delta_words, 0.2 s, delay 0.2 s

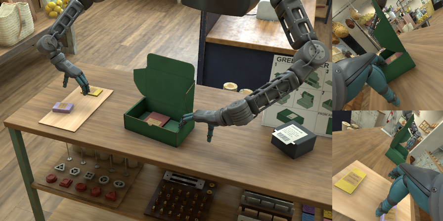R -392 843 1395, -1 100 0, 93 1 -36, 96, tips 15 -12 123, 21 105 124, 4 106 125, -12 107 121. L 124 869 1121, -30 95 14, 83 33 -45, 96, tips 16 12 123, 21 -104 124, 4 -106 125, -13 -107 122. Base. Camera 1776, 1 57 82, 100 -1 0

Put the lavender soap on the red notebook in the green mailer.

R down 2 away 1 cw 1 close 3t500509501i500491501m500493500r500492500 L right 5 down 13 away 2 tipnear 1 tipright 3 close 9t500501500i500513503m499508502r500500500 B500500500
